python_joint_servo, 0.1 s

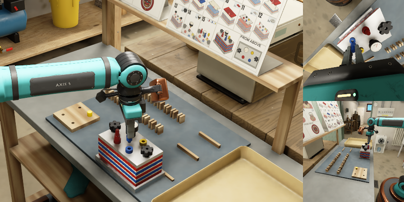R joints 25 -10 102 0 86 6, 520 -209 193, 3 -1 -100, 50 86 1, 11. Base. Camera -331 -1087 1146, 60 56 -56, 71 -71 5
arm.servo_j([0.429, -0.167, 1.776, 0.003, 1.499, 0.098])
arm.gripper.move(0.011)
base.move(0.000, 0.000, 0.000)

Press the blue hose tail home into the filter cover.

arm.servo_j([0.436, -0.156, 1.792, 0.000, 1.500, 0.087])
arm.gripper.move(0.000)
